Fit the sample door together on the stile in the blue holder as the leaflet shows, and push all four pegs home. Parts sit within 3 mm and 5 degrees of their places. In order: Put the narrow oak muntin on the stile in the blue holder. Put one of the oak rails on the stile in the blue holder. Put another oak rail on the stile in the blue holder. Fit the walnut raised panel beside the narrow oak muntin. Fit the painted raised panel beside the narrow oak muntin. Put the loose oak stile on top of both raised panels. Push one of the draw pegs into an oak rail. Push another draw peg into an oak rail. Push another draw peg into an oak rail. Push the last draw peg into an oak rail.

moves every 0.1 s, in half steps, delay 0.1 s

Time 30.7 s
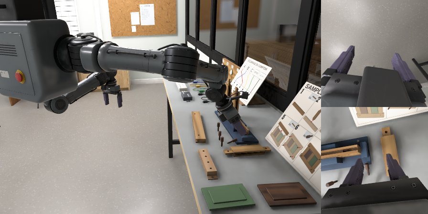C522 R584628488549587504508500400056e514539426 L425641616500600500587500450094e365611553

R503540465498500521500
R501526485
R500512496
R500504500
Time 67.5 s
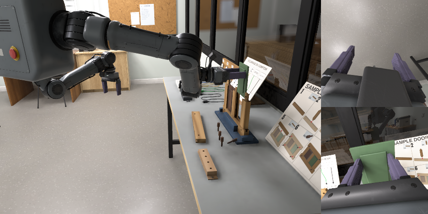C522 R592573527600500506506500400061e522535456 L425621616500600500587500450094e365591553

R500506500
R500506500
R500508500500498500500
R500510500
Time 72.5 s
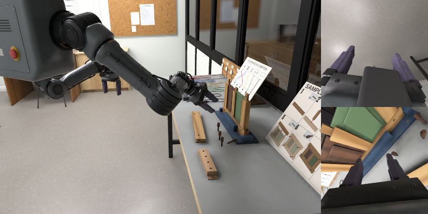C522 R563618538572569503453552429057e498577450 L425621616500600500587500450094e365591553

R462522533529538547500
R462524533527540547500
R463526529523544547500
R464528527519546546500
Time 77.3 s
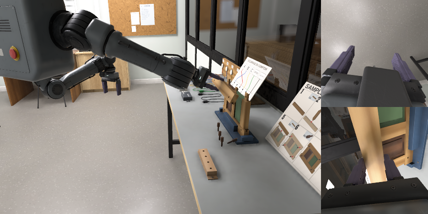C522 R576592552593535506465593501045e518549463 L425621616500600500587500450094e365591553

R532466500500500468500e516452547
R537464499498500467500e510460551
R536468501498500467500e501478554
R539480500500500472500e494502543
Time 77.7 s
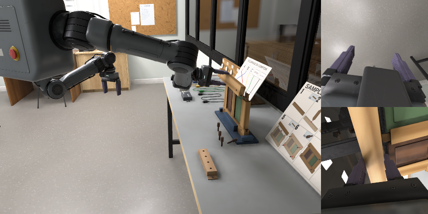C522 R584584551599512506488599500045e520541474 L425621616500600500587500450094e365591553

R536496501499500480500
R523510500
R511514500
R503510499
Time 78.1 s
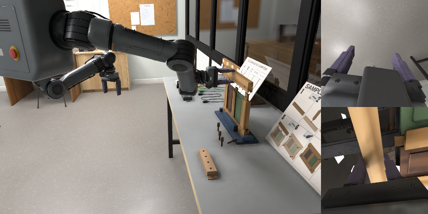C522 R590583551600500506500600500045e519543477 L425621616500600500587500450094e365591553

hold
hold
R502500501
R502502501501500498500
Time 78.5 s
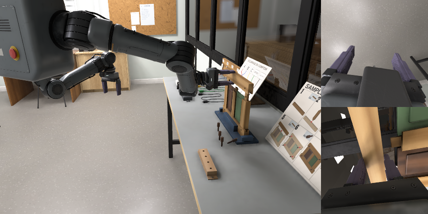C522 R590584551600501506499600500045e519544477 L425621616500600500587500450094e365591553

R502506501
R502508501499500497500
R499508502
R499510502
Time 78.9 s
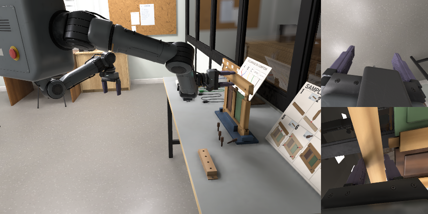C522 R590586552600499506501600500045e518545478 L425621616500600500587500450094e365591553

R500510500
R500510500
R502508501
R502508501
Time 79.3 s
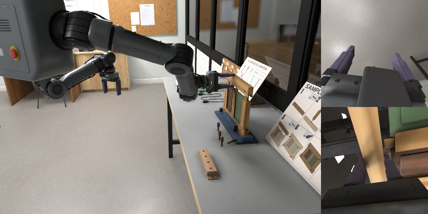C522 R590589552600499506501600500045e518546479 L425621616500600500587500450094e365591553

R500508500
R500510500
R500510500
R500510500
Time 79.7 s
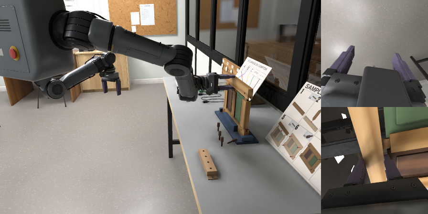C522 R590590552600499506501600500045e517548480 L425621616500600500587500450094e365591553

R500512500
R498500499500500500500
R494500500499500502500
hold
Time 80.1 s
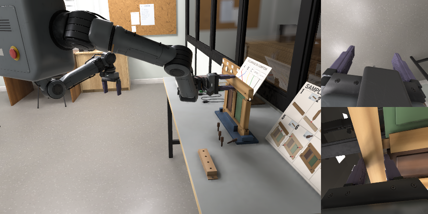C522 R590590552600499506501600500045e517548480 L425621616500600500587500450094e365591553

hold
hold
hold
hold
R500498500499498502500
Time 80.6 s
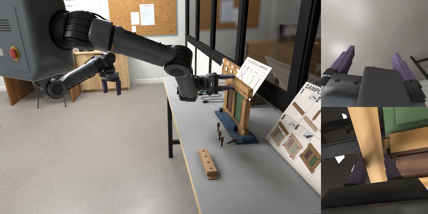C522 R590590552600499506501600500045e517548480 L425621616500600500587500450094e365591553

R500496500499498504500
R503500499
R502506501
R500510500
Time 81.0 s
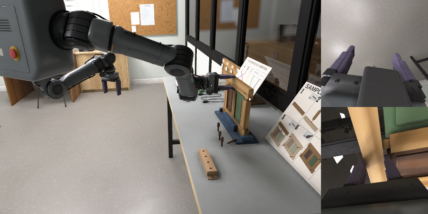C522 R591590551600500506500600500045e517547479 L425621616500600500587500450094e365591553

R497514501
R496500500
R494500500
hold
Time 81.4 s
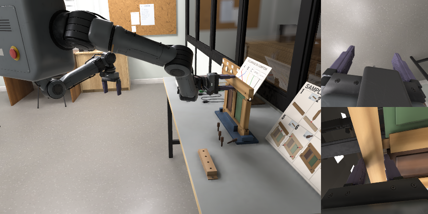C522 R590590552600501507499600500045e517547479 L425621616500600500587500450094e365591553

hold
hold
hold
R500502500
hold
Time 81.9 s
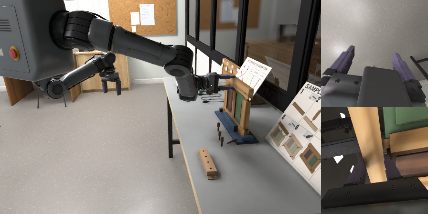C522 R590590552600501507500600500045e517547479 L425621616500600500587500450094e365591553

R500504500
hold
hold
R498506499
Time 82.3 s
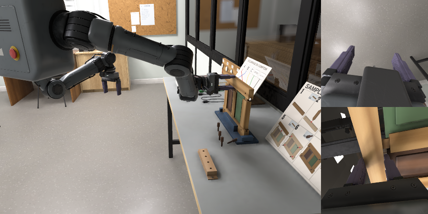C522 R591590552600500507500600500045e517548479 L425621616500600500587500450094e365591553

R496506499
hold
R494506500
R496506500
R499504502
hold
